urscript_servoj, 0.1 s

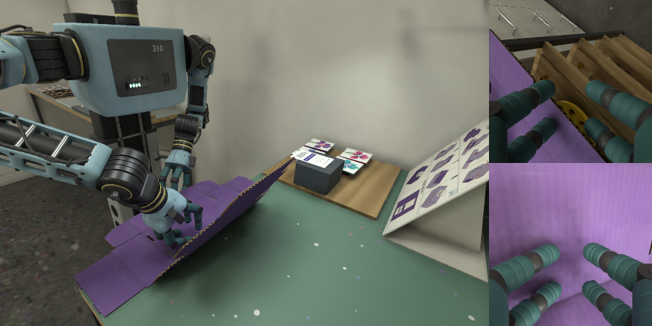R joints 89 56 -116 105 110 -44 -57, 437 -148 24, -1 50 -87, -2 87 50, 18, tips 19 -16 130, 19 18 131, -19 18 131, -19 -16 130. L joints -21 12 -46 130 4 -67 -17, 271 -71 1, 32 -58 -75, -36 66 -67, 23, tips 19 20 131, 19 -20 131, -19 -20 131, -19 20 131. Torso joints 697. Base. Camera 803 -405 416, -55 70 -45, 77 63 3
servoj([1.5562, 0.9805, -2.0234, 1.8291, 1.9157, -0.7750, -1.0029]) # right
rq_move(213) # right
set_thumb([0.019, -0.016, 0.130]) # right
set_index([0.019, 0.018, 0.131]) # right
set_middle([-0.019, 0.018, 0.131]) # right
set_ring([-0.019, -0.016, 0.130]) # right
servoj([-0.3653, 0.2077, -0.8105, 2.2696, 0.0745, -1.1672, -0.3021]) # left
rq_move(201) # left
set_thumb([0.019, 0.020, 0.131]) # left
set_index([0.019, -0.020, 0.131]) # left
set_middle([-0.019, -0.020, 0.131]) # left
set_ring([-0.019, 0.020, 0.131]) # left
set_torso([0.697])
set_base([0.000, 0.000, 0.0000])

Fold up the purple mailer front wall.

servoj([1.5357, 0.9713, -2.0244, 1.8145, 1.9156, -0.7601, -1.0162]) # right
rq_move(209) # right
set_thumb([0.018, -0.018, 0.131]) # right
set_ring([-0.019, -0.018, 0.132]) # right
servoj([-0.3593, 0.2052, -0.8057, 2.2666, 0.0811, -1.1702, -0.3031]) # left
set_thumb([0.019, 0.019, 0.131]) # left
set_index([0.019, -0.021, 0.132]) # left
set_base([0.000, 0.000, -0.0001])
